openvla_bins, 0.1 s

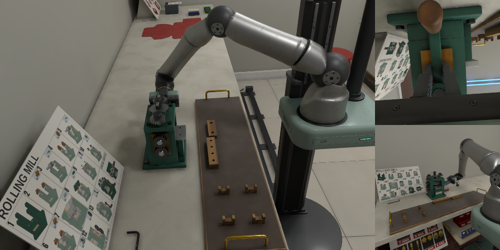R -86 -22 1156, 3 79 -62, 100 -6 -3, 16. Base. Camera 718, -7 -83 -56

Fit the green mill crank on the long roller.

128 128 128 128 128 128 62 128 128 128
